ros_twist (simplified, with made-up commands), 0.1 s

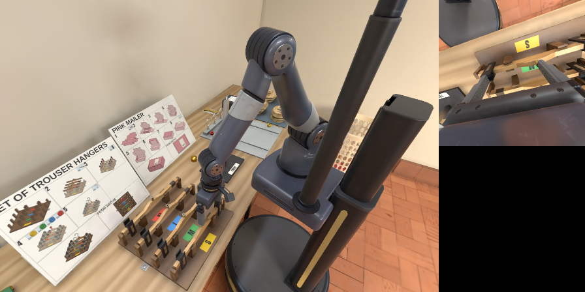R 179 369 117, -1 2 -100, -27 96 3, 110. Base. Camera -172 708 776, 55 -58 -60, -71 -71 4

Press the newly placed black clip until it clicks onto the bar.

twist: {linear: {x: 0.000, y: 0.000, z: 0.000}, angular: {x: 0.00, y: 0.00, z: 0.00}}
gripper: {position: 0.109}
cmd_vel: {linear: {x: 0.000, y: 0.000}, angular: {z: 0.00}}
